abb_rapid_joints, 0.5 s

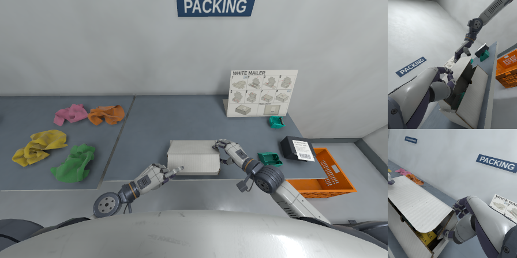R joints -22 39 -17 132 30 -24 13, 393 -114 935, 34 47 -81, 79 33 52, 50, tips 15 17 124, 21 82 126, 4 81 125, -12 77 121, -28 79 109. L joints -43 21 -1 135 84 -37 -83, 300 100 934, 49 -45 -75, -37 67 -64, 0, tips 32 -78 94, 29 -110 122, 5 -40 64, -10 -38 59, -22 -37 54. Torso joints 781. Base. Head 0 53. Camera 124 0 1484, 60 0 -80, 0 -100 0
T_ROB_R: MoveAbsJ [-21.8,39.3,-17.1,131.7,30.0,-24.2,12.8], vmax, fine, tool0;
T_ROB_R: g_MoveTo 49.8;
T_ROB_R: Set_thumb [14.6,16.9,124.4];
T_ROB_R: Set_index [21.0,82.4,125.8];
T_ROB_R: Set_middle [4.2,80.8,125.1];
T_ROB_R: Set_ring [-12.1,77.4,121.3];
T_ROB_R: Set_little [-27.6,78.8,109.1];
T_ROB_L: MoveAbsJ [-42.8,21.2,-1.2,135.0,84.1,-37.4,-82.8], vmax, fine, tool0;
T_ROB_L: g_MoveTo 0.0;
T_ROB_L: Set_thumb [32.5,-78.2,94.2];
T_ROB_L: Set_index [29.0,-110.2,121.5];
T_ROB_L: Set_middle [5.4,-39.9,64.0];
T_ROB_L: Set_ring [-9.9,-37.8,58.6];
T_ROB_L: Set_little [-22.2,-37.3,54.2];
Set_torso [780.9];
Set_base [0.0,0.0,0.0];
Set_head [-0.1,53.0];

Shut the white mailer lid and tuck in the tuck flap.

T_ROB_R: MoveAbsJ [-21.5,39.4,-17.3,132.6,29.6,-27.4,13.2], vmax, fine, tool0;
T_ROB_R: g_MoveTo 52.1;
T_ROB_R: Set_thumb [15.3,12.0,124.4];
T_ROB_R: Set_index [21.0,78.1,125.7];
T_ROB_R: Set_middle [4.2,78.6,125.1];
T_ROB_R: Set_ring [-12.1,75.0,121.2];
T_ROB_R: Set_little [-27.6,76.7,109.2];
T_ROB_L: MoveAbsJ [-35.0,18.0,-6.0,125.2,83.6,-37.4,-86.5], vmax, fine, tool0;
T_ROB_L: Set_thumb [33.1,-77.4,93.7];
T_ROB_L: Set_index [29.4,-111.1,120.7];
T_ROB_L: Set_middle [5.4,-39.9,63.9];
T_ROB_L: Set_ring [-9.4,-37.6,59.1];
T_ROB_L: Set_little [-22.1,-37.3,54.2];
Set_torso [781.9];
Set_base [-0.1,0.2,0.0];
Set_head [-0.3,53.0];
